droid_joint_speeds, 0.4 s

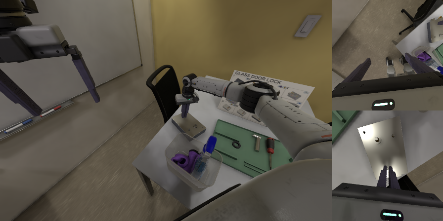R joints 75 38 -86 55 -96 78 -152, 584 -349 60, 0 1 -100, 20 98 1, 7. L joints 128 25 -105 83 -57 97 -125, 465 121 407, 0 0 -100, 0 -100 0, 128. Torso joints 372. Base. Head -23 43. Camera 146 -32 597, 67 -29 -68, -39 -92 0

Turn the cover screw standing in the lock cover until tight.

[-0.02, 0.00, 0.04, 0.00, -0.03, 0.01, 1.26, 1.00, 0.00, 0.00, 0.00, 0.00, 0.00, 0.00, 0.00, 0.00, 0.000, 0.000, 0.000, 0.000, 0.00, 0.00]
